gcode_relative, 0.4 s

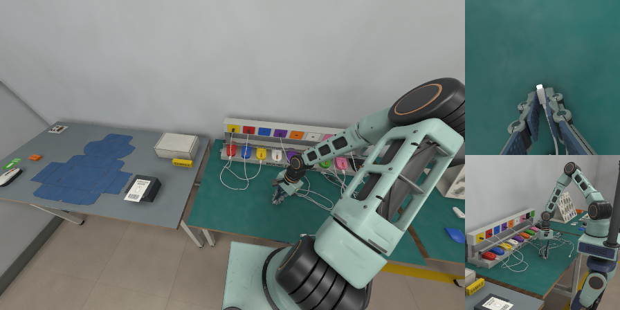R 367 -28 22, -12 14 -98, 75 67 0, 11. Base. Camera -5 146 770, 65 9 -76, 14 -99 0

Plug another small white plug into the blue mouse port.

G91 G1 X1.1 Y0.8 Z13.9 A-0.3 B-0.1 C-0.5 S5.8
